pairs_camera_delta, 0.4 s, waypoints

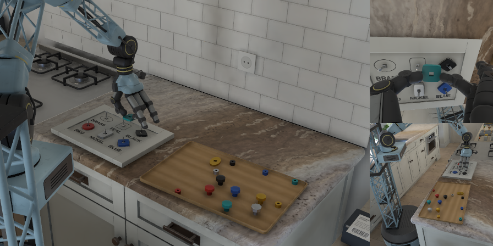R -209 -25 1998, 5 91 41, 76 23 -61, 36, tips 0 -30 158, 30 110 168, 0 28 160, -30 109 168. Camera 1913, 2 -88 -47

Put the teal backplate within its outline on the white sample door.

position x=-29 y=-3 z=+24 rotation rx=+0.2 ry=-1.7 rz=-0.6 grip=-15 thumb thumb_x=+0 thumb_y=+2 thumb_z=-1 index index_x=+0 index_y=-1 index_z=+1 middle middle_x=+0 middle_y=-3 middle_z=-1 ring ring_x=+0 ring_y=+0 ring_z=+0
